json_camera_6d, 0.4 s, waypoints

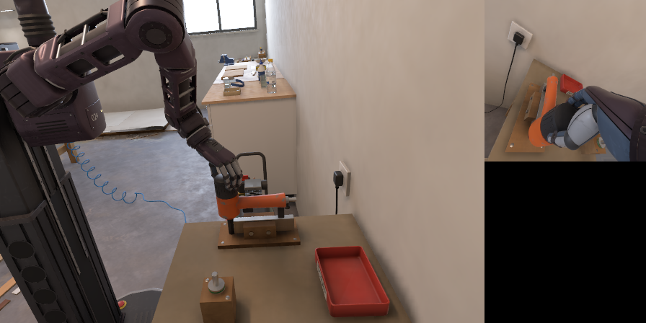R -42 51 748, 8 91 41, 89 13 -44, 47, tips 16 11 105, 17 71 105, 2 71 106, -11 65 102, -23 66 92. Base. Camera 524, -9 -91 -41
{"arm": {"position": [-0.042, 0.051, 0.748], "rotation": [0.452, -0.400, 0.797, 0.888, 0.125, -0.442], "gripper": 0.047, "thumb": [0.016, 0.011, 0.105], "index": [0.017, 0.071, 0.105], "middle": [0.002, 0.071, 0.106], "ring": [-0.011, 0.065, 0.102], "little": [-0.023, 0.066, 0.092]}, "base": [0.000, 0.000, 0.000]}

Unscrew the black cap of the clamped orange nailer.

{"arm": {"position": [-0.044, 0.051, 0.748], "rotation": [-0.452, -0.337, 0.826, 0.889, -0.251, 0.384], "gripper": 0.032, "thumb": [0.014, 0.056, 0.086], "index": [0.017, 0.044, 0.100], "middle": [0.003, 0.055, 0.101], "ring": [-0.010, 0.058, 0.101], "little": [-0.023, 0.066, 0.092]}, "base": [0.000, 0.000, 0.000]}
